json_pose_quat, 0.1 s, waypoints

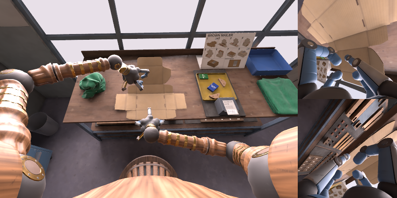R 462 -18 16, 60 1 -80, 80 1 60, 15, tips 0 0 179, 34 0 132, 0 34 132, -35 0 132. L 706 36 160, 20 -47 -86, -26 82 -51, 15, tips 0 0 179, 34 0 132, 0 -34 132, -34 0 132. Base. Head -2 59. Camera 104 -1 909, 52 -2 -86, -3 -100 0
{"right": {"position": [0.462, -0.018, 0.016], "rotation": [0.224, 0.665, 0.676, 0.226], "gripper": 0.015, "thumb": [0.000, 0.000, 0.179], "index": [0.034, 0.000, 0.132], "middle": [0.000, 0.034, 0.132], "ring": [-0.035, 0.000, 0.132]}, "left": {"position": [0.706, 0.036, 0.160], "rotation": [0.063, -0.155, 0.952, -0.258], "gripper": 0.015, "thumb": [0.000, 0.000, 0.179], "index": [0.034, 0.000, 0.132], "middle": [0.000, -0.034, 0.132], "ring": [-0.034, 0.000, 0.132]}, "base": [0.000, 0.000, 0.000], "head": [-0.031, 1.023]}

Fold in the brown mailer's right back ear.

{"right": {"rotation": [0.222, 0.665, 0.677, 0.225], "index": [0.035, 0.000, 0.132]}, "left": {"position": [0.695, 0.034, 0.153], "rotation": [0.046, -0.114, 0.960, -0.252], "gripper": 0.016, "index": [0.035, 0.001, 0.132], "middle": [0.000, -0.035, 0.132], "ring": [-0.035, 0.000, 0.132]}, "base": [0.000, 0.000, -0.001]}
